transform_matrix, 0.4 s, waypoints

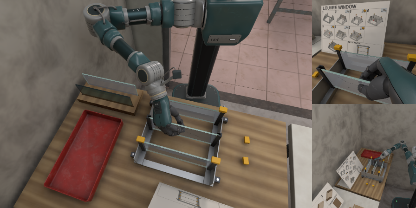R 515 -165 111, 15 63 -76, 98 -22 1, 0, tips 15 40 124, 21 54 125, 4 54 125, -12 54 122, -28 54 109. Camera 766 -203 731, -48 -8 -87, -6 100 -6
matrix: 0.161 0.976 0.148 0.515 0.747 -0.218 0.628 -0.165 0.645 0.010 -0.764 0.111; gripper: 0.000; thumb: 0.015 0.040 0.124; index: 0.021 0.054 0.125; middle: 0.004 0.054 0.125; ring: -0.012 0.054 0.122; little: -0.028 0.054 0.109

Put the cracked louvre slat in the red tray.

matrix: 0.167 0.973 0.157 0.515 0.750 -0.229 0.621 -0.164 0.640 0.014 -0.768 0.135; thumb: 0.018 0.065 0.113; index: 0.020 0.042 0.120; middle: 0.004 0.049 0.122; ring: -0.012 0.050 0.120; little: -0.027 0.052 0.109
